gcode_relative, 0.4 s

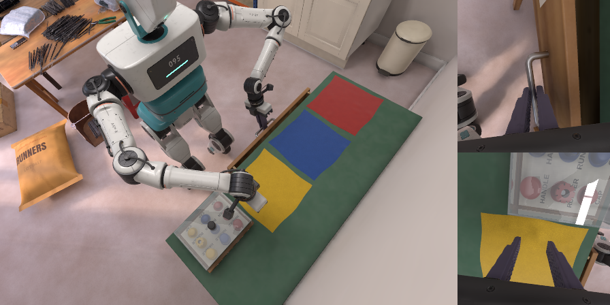R 598 -120 850, 0 15 -99, -100 1 0, 50. L 367 229 693, 28 0 -96, 96 0 28, 12. Base. Camera 758 -288 1702, -38 26 -89, 72 69 -10

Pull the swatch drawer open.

T2 G91 G1 X-10.1 Y0.0 Z0.1 A0.0 B0.8 C0.0 S7.8
